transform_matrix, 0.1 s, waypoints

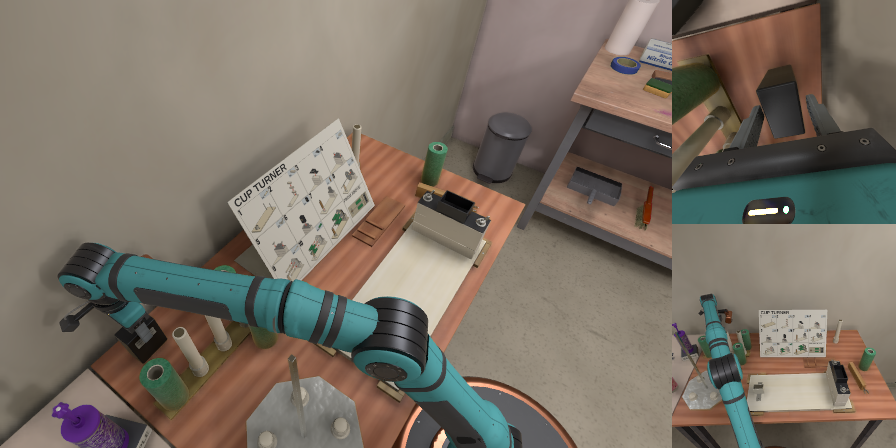R 925 89 96, 0 0 -100, 97 -26 0, 60. Base. Camera 383 360 948, 19 -63 -76, -95 -31 2
matrix: 0.259 0.966 -0.001 0.925 0.966 -0.259 0.003 0.089 0.003 -0.002 -1.000 0.096; gripper: 0.060
base: 0.000 0.000 0.000

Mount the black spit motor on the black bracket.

matrix: 0.258 0.966 -0.004 0.925 0.966 -0.258 -0.001 0.089 -0.002 -0.003 -1.000 0.072
